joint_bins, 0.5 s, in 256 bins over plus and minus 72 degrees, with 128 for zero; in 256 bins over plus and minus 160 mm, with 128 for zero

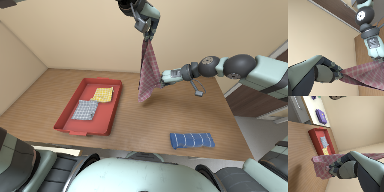R joints 129 50 65 118 26 -23 -103, 451 -60 279, 34 23 -91, -10 97 21, 0, tips 15 35 105, 21 42 106, 4 32 102, -8 36 46. L joints 170 12 44 95 26 -34 -38, 488 24 478, 28 9 -95, -70 69 -15, 0, tips 13 -34 105, 23 -40 105, 6 -39 106, -8 -36 47. Torso joints 716. Base. Head 5 55. Camera 126 5 638, 57 5 -82, 9 -100 0

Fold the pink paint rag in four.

128 128 128 128 128 128 128 0 128 128 128 128 128 128 128 129 128 128 128 128 128 128 128 128 128 128 128 0 128 128 128 128 128 128 128 128 128 128 128 128 128 128 128 128 128 128
